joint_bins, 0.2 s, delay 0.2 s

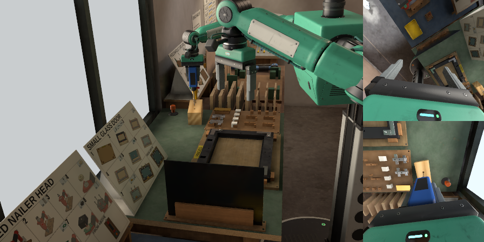R joints 93 71 -99 98 -89 82 -57, 560 -465 224, 0 2 -100, 100 -9 0, 42. L joints 119 74 -92 111 -72 111 -106, 463 420 466, -1 0 -100, 56 -83 0, 110. Torso joints 728. Base. Camera 594 1405 821, 2 -91 -41, -100 0 -6

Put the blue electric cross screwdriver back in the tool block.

126 128 128 128 127 126 128 75 128 128 128 128 128 128 128 255 128 128 128 128
